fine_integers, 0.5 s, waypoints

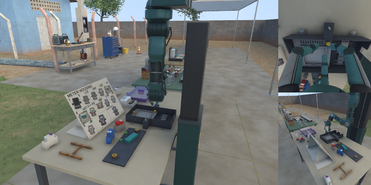R 181 -292 101, 0 -1 -100, -89 46 -1, 35, tips 0 -27 154, 21 12 154, -22 13 154. Base. Camera -185 959 646, 34 -88 -34, -93 -36 0
18074,-29188,10078,16253,-26841,181,3493,0,-2729,15449,2127,1228,15432,-2204,1272,15428,0,0,0

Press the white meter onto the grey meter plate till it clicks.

36741,-36143,10519,20624,-23162,599,8962,0,-5329,15249,4636,2698,15291,-4545,2651,15260,-7,0,2
